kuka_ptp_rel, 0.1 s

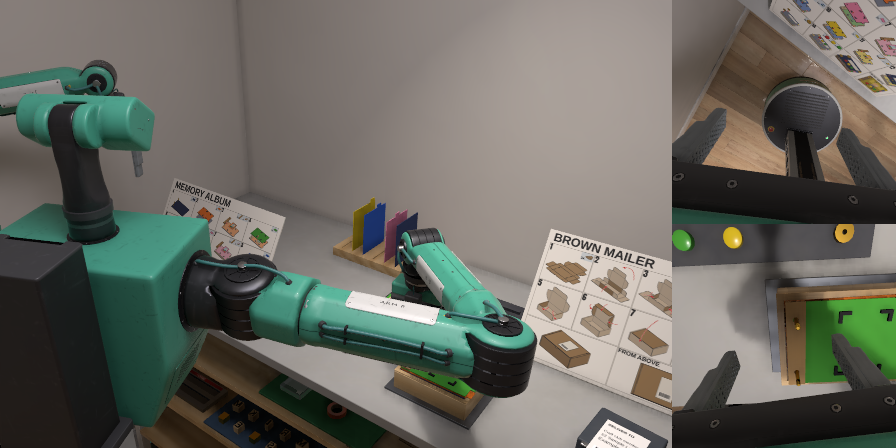R joints 101 99 -105 124 -95 87 42, 370 -513 109, 0 -1 -100, -30 -95 1, 92. L joints 135 48 -104 113 -55 97 -116, 453 211 394, 0 0 -100, 0 -100 0, 110. Torso joints 591. Base. Camera -703 -574 893, 87 20 -44, 22 -98 0

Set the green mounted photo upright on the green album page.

R: PTP_REL {A1 -0.42, A2 -3.28, A3 0.57, A4 -2.25, A5 0.71, A6 -0.39, A7 -5.61}
